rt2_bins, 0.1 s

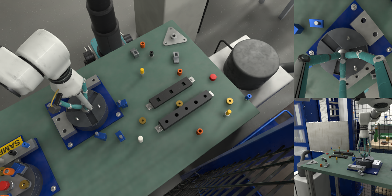R 580 -274 86, 0 0 -100, -93 -36 0, 13, tips 0 -13 199, 11 6 199, -12 6 199. Base. Camera 918 -209 742, -36 19 -91, 48 88 -1

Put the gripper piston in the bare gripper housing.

0 128 128 128 128 128 128 222 128 128 128 128 128 128 128 128 128 128 128 128
